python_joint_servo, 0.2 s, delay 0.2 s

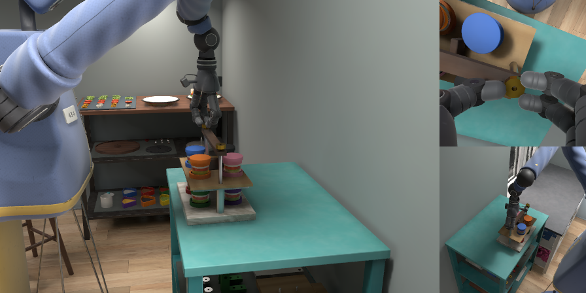R joints 127 17 -104 123 -68 29 88, 539 60 213, -1 0 -100, -35 94 0, 15, tips 0 -20 158, 15 19 160, -15 18 159. Torso joints 614. Base. Camera 454 -1282 530, 9 96 -27, 100 -9 0
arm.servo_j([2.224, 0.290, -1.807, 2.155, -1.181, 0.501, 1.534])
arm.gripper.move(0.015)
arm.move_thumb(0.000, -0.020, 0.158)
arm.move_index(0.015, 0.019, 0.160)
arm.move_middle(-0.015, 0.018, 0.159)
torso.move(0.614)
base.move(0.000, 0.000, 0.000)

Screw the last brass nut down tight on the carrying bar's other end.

arm.servo_j([2.187, 0.299, -1.768, 2.161, -1.222, 0.479, 2.320])
arm.gripper.move(0.001)
arm.move_thumb(0.000, -0.013, 0.156)
arm.move_index(0.015, 0.013, 0.157)
arm.move_middle(-0.015, 0.011, 0.156)
torso.move(0.615)
